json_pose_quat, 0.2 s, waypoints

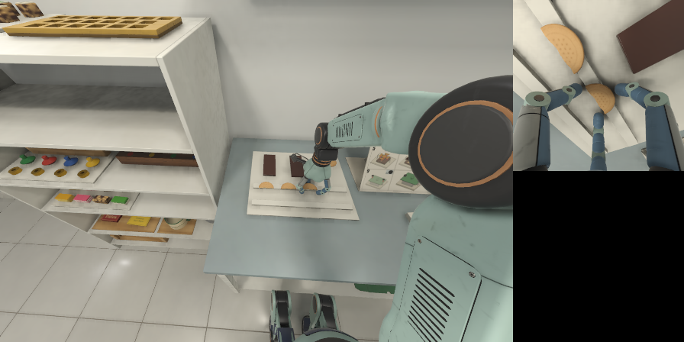R 457 37 846, -1 0 -100, 51 -86 -1, 56, tips 0 -36 147, 31 18 147, -31 18 147. Base. Camera 59 216 1400, 64 5 -76, 8 -100 0
{"arm": {"position": [0.457, 0.037, 0.846], "rotation": [0.003, -0.964, -0.267, 0.003], "gripper": 0.056, "thumb": [0.000, -0.036, 0.147], "index": [0.031, 0.018, 0.147], "middle": [-0.031, 0.018, 0.147]}, "base": [0.000, 0.000, 0.000]}

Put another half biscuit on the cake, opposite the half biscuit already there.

{"arm": {"gripper": 0.025, "thumb": [0.000, -0.026, 0.147], "index": [0.023, 0.014, 0.147], "middle": [-0.023, 0.013, 0.147]}}
